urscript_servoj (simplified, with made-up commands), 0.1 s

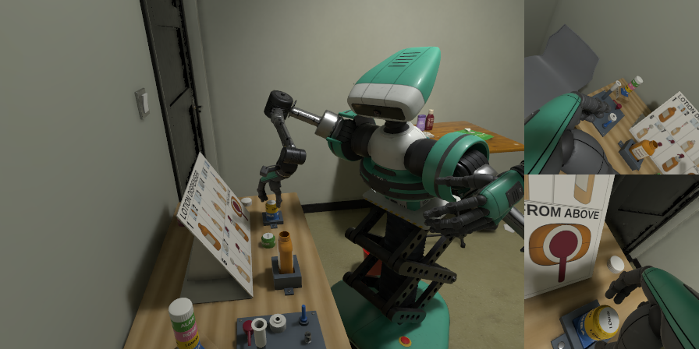R joints 139 39 -119 119 92 -105 152, 465 -201 79, 0 0 -100, 15 -99 0, 55, tips 11 12 124, 24 81 125, 7 82 125, -10 41 58, -22 41 53. L joints 7 54 65 130 102 -87 81, 398 339 306, 35 -87 -35, -88 -43 21, 96, tips 15 12 123, 21 -106 124, 4 -106 125, -13 -107 122, -28 -104 102. Torso joints 138. Base. Camera 950 651 623, -43 -80 -41, -86 50 -6
right: servoj([2.4217, 0.6858, -2.0832, 2.0709, 1.6014, -1.8396, 2.6464])
right: rq_move(110)
right: set_thumb([0.011, 0.012, 0.124])
right: set_index([0.024, 0.081, 0.125])
right: set_middle([0.007, 0.082, 0.125])
right: set_ring([-0.010, 0.041, 0.058])
right: set_little([-0.022, 0.041, 0.053])
left: servoj([0.1290, 0.9439, 1.1426, 2.2637, 1.7720, -1.5213, 1.4082])
left: rq_move(0)
left: set_thumb([0.015, 0.012, 0.123])
left: set_index([0.021, -0.106, 0.124])
left: set_middle([0.004, -0.106, 0.125])
left: set_ring([-0.013, -0.107, 0.122])
left: set_little([-0.028, -0.104, 0.102])
set_torso([0.138])
set_base([0.000, 0.000, 0.0000])

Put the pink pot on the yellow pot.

right: servoj([2.5338, 0.8189, -2.1285, 2.1916, 1.4635, -1.7828, 2.4632])
right: rq_move(95)
right: set_thumb([0.014, 0.009, 0.124])
right: set_index([0.024, 0.084, 0.125])
right: set_middle([0.007, 0.085, 0.125])
right: set_ring([-0.010, 0.041, 0.064])
right: set_little([-0.021, 0.040, 0.058])
left: servoj([0.1317, 0.9492, 1.1452, 2.2666, 1.7745, -1.5217, 1.4152])
set_torso([0.137])
set_base([0.000, 0.000, 0.0001])
